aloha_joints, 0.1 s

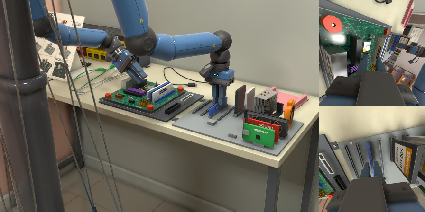R joints 23 7 79 0 -86 -23, 448 -369 874, 1 0 -100, 0 -100 0, 15. L joints -8 6 68 54 -74 -7, 446 -12 891, 0 -78 -62, 0 -62 78, 26. Torso joints 845. Base. Camera -798 -1001 1489, 74 53 -42, 58 -82 -3
[-0.144, 0.105, 1.191, 0.939, -1.291, -0.131, 0.28, 0.397, 0.125, 1.385, 0.003, -1.502, -0.397, 0.16, 0.845, 0.000, 0.000, 0.000]

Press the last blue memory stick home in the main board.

[-0.144, 0.105, 1.191, 0.939, -1.291, -0.130, 0.28, 0.397, 0.125, 1.384, 0.003, -1.502, -0.397, 0.00, 0.845, 0.000, 0.000, 0.000]
